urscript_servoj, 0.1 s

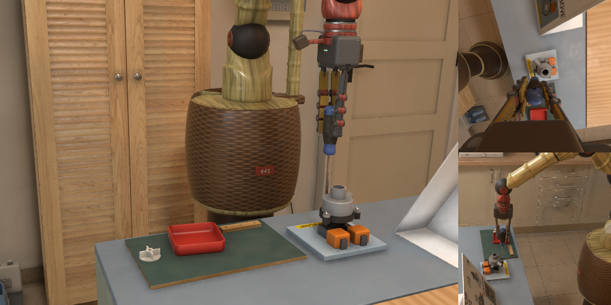R joints 4 17 25 85 0 53 -90, 636 -40 241, 0 0 -100, 100 -7 0, 30. Torso joints 257. Base. Camera 1520 -568 445, -91 32 -26, 32 95 2
servoj([0.0673, 0.3034, 0.4366, 1.4801, -0.0002, 0.9190, -1.5637])
rq_move(196)
set_torso([0.257])
set_base([0.000, 0.000, 0.0000])

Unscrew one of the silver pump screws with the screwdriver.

servoj([0.0638, 0.2984, 0.4424, 1.4873, -0.0090, 0.9049, -2.0694])
rq_move(214)
